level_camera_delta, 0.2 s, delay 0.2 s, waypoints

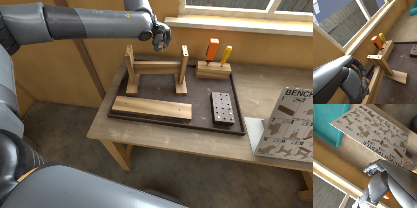R 588 216 354, 26 -1 97, 0 100 1, 91, tips 17 -7 123, 28 100 125, 6 101 124, -17 100 121. L 23 361 574, 3 100 5, -59 6 -81, 0, tips 17 -36 107, 25 -54 108, 6 -45 63, -14 -42 56. Base. Camera 1465, 0 80 60, 100 0 0

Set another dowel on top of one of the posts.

R500499500500499500501t500499500i500501500m500501500r500500500 L448498529496504504500t501495498i500505497m500500500r500501500 B500500500
